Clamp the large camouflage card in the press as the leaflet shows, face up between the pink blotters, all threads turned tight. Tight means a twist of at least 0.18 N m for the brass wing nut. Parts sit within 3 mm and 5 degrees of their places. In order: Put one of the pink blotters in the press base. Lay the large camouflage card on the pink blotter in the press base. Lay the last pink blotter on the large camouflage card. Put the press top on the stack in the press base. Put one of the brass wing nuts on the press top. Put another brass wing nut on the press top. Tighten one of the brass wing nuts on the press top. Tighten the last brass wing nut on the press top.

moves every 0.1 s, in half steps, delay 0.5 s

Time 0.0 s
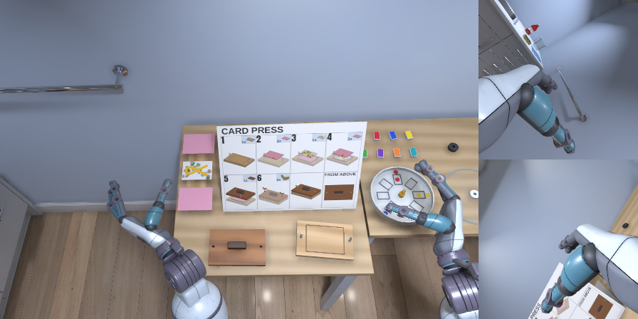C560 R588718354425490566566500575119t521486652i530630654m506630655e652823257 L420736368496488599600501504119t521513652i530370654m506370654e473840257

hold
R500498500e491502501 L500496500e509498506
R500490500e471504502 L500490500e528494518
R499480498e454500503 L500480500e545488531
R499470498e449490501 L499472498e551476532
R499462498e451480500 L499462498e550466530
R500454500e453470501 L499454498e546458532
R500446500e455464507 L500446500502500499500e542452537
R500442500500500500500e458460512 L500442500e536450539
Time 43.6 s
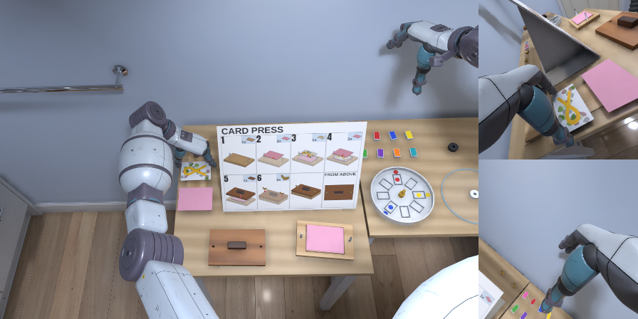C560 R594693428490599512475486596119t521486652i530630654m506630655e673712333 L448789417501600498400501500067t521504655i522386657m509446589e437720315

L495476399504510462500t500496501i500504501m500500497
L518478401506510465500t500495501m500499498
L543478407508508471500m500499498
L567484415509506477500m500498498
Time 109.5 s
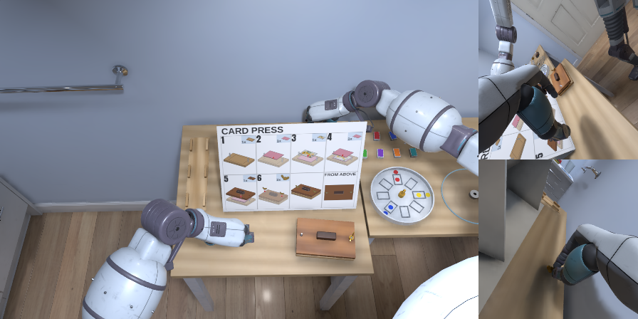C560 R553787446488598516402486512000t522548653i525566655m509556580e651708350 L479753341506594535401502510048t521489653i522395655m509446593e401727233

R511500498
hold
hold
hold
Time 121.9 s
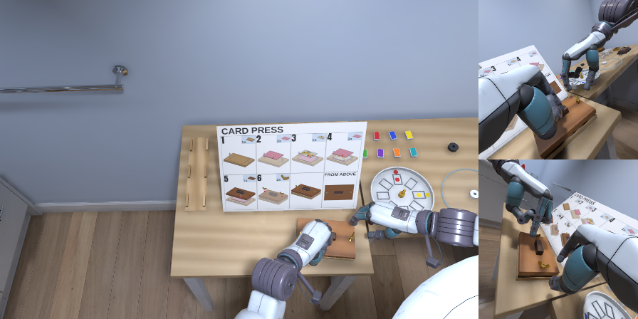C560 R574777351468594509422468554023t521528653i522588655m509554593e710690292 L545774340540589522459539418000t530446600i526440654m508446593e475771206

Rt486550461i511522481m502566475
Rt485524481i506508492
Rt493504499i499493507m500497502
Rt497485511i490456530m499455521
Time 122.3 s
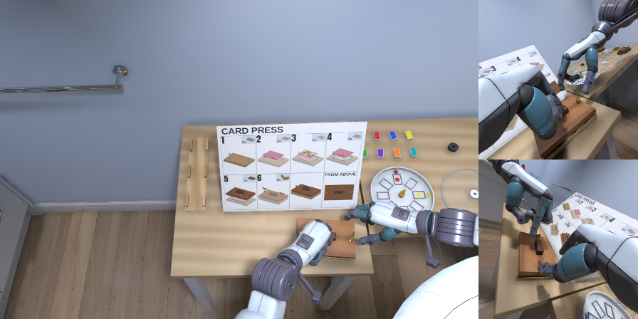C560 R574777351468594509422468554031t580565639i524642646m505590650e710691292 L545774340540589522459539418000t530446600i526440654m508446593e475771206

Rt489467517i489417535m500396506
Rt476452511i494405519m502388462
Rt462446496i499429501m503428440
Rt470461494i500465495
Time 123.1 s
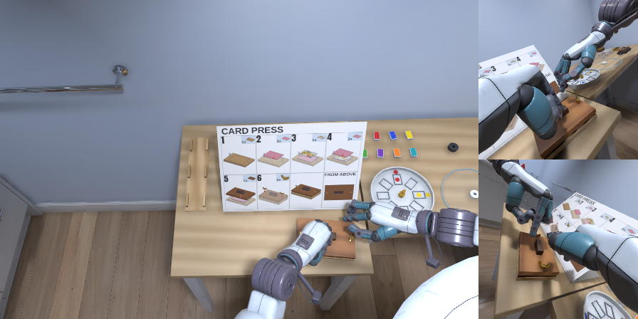C560 R574777351468594509422468554000t556587609i525581658m507564622e710690292 L545774340540589522459539418000t530446600i526440654m508446593e475771206

Rt498500498 L502542506
Rt498500498i500498499 L502556506
L501556502
Ri500498499 L500550500
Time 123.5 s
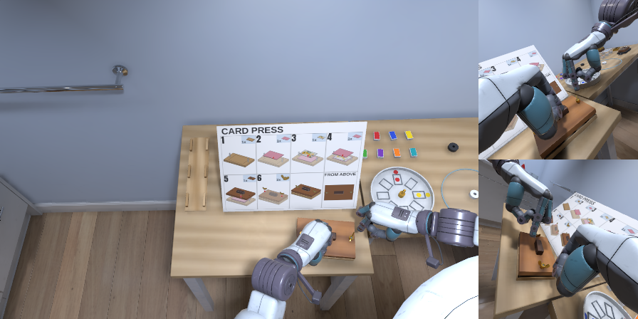C560 R574777351468594509422468554000t533555603i525563655m508554594e710690292 L545774340540589522459539418000t530446600i526440654m508446593e475771206

Ri500501501 L500540500
L501540497
L502546499
L502548503
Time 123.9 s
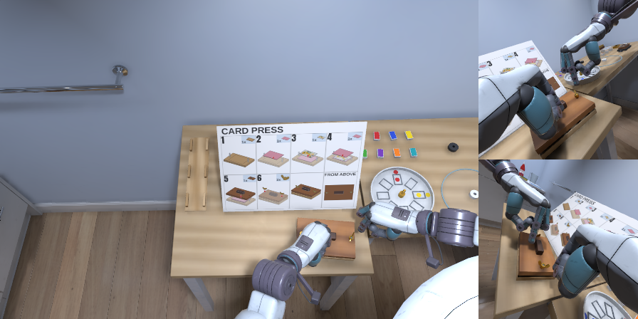C560 R574777351468594509422468554000t531555600i526559653m508554593e710690292 L545782342540589522459539418000t530446600i526440654m508446593e473770205

Li500503499
R500500507
L503546505i500504499
hold
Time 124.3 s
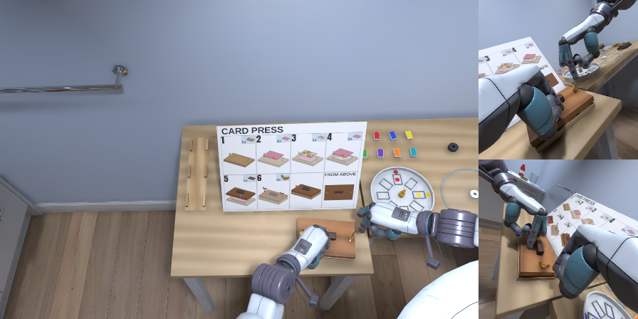C560 R574777350468594509422468554000t530555600i526560654m508554593e710691292 L545785341542588524460542419000t530446600i526438654m508446593e472769203

Li500504499
hold
Li500505498
hold
Li501507498
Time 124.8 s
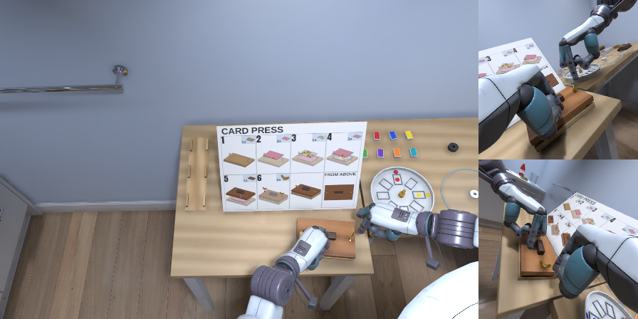C560 R574777350468594509422468554000t530555600i526560654m508554593e709691292 L545785341542587525460543419000t530445600i526437654m508446593e471769203

Li500506498
R490500506 Li501508497
R472500504 Li501508497
R454504503 Li501509497
R447508502 Li501508497
R454514503 Li501509497
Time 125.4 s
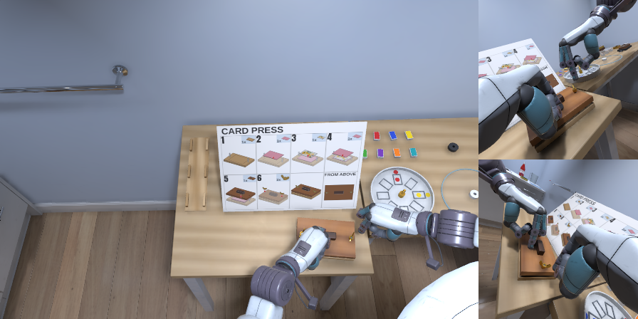C560 R574777350468594509422468554000t530555600i526560654m508554593e710691292 L545785341542587525460543419000t530445600i525437655m508446593e471769203

R473520503 Li501508497
R490522504
L502546503493500504500
hold
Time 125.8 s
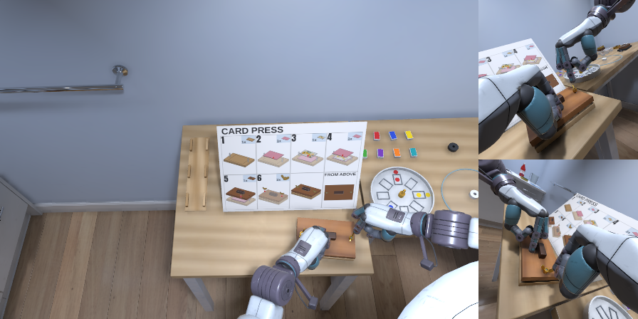C560 R568777350468594509422468554000t530555600i526560654m508554593e706698294 L545785341542587525460543419000t530445600i525438654m508446593e471769203

hold
hold
hold
R502502506
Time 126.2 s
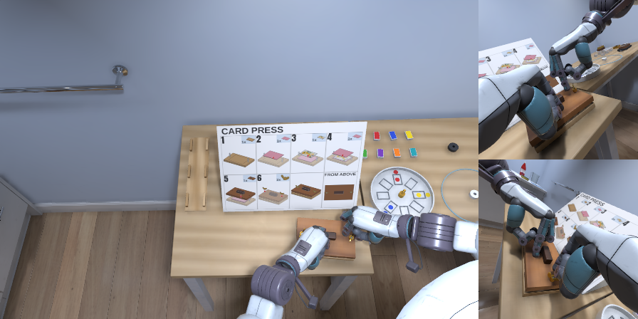C560 R563781350468594509422468554000t530555600i526560654m508554593e704704294 L545785341542587525460543419000t530446600i526440654m508446593e471770203

R501504509
R499504510
hold
L501548502
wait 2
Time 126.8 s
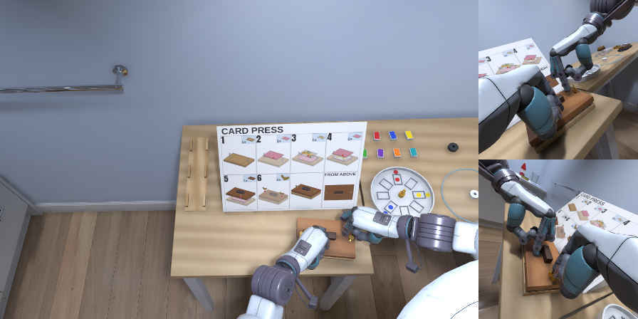C560 R563781350468594510422468554000t530555600i526560654m508554593e704704294 L545785341542587525460543419000t530446600i526440654m508446593e471770203

hold
R501506502 Li501506498
R501508497 Li500505498
R501512497
R499510503 Li500504498
R500510504
R500510504 Li500503498
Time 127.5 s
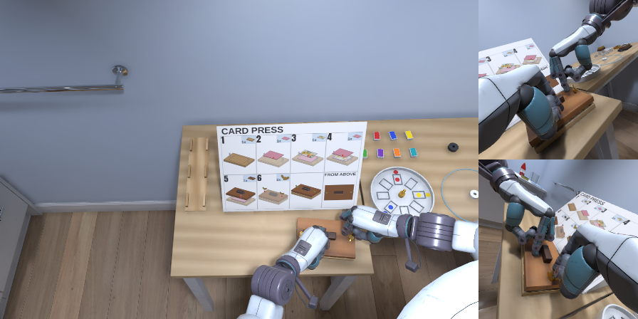C560 R563781350468594510422468554000t530555600i526560654m508554593e703704294 L545785341543587525460543419000t530446600i526440654m508446593e471770203

R500510504
R499510506 Li500502499
R500502504i500499500
Li500502499
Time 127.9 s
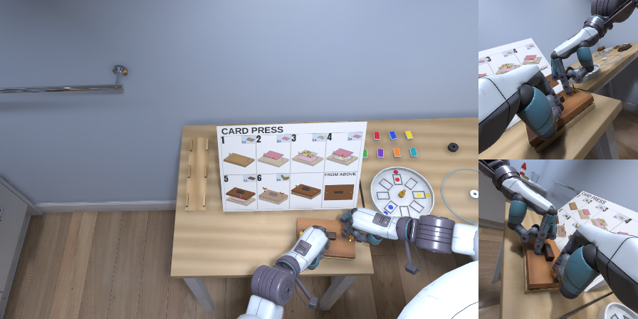C560 R563783350468594510422468554000t530555600i526560654m508554593e703705293 L545785341543587525460543419000t530446600i526440654m508446593e471770203

Li500501499
Ri499500500
Ri499500500 Li499500499
hold
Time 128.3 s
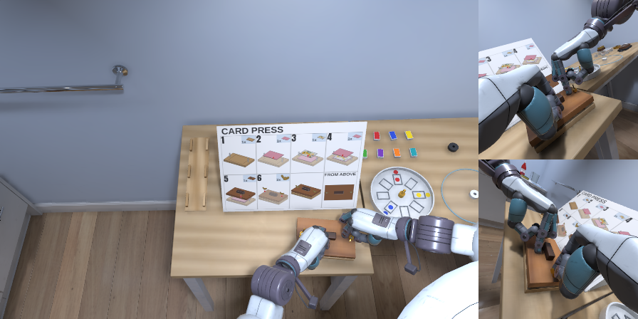C560 R563784350468594510422468554000t530554600i526559654m508554593e703705293 L545785341543587525460543419000t530446600i526439654m508446593e471770203

R498502504i500499500 Li499500500
R498496504
R500490507 Li499500500
R511492514
R522498519 Li499500499
R531504516
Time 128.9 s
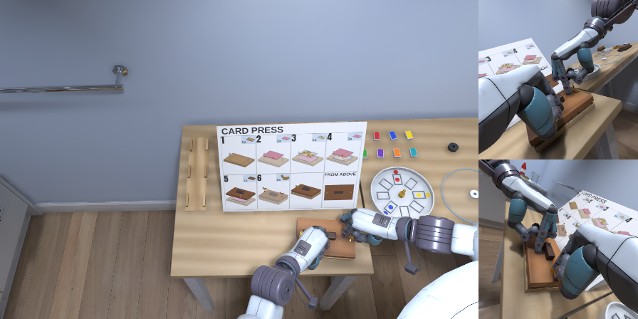C560 R563783349468594510422468554000t530554600i526560654m508554593e703705293 L545785341542587525460543419000t530446600i526439654m508446593e471769203

R534504505
R530504491 L502550503i499499500
R523504481
R513504473
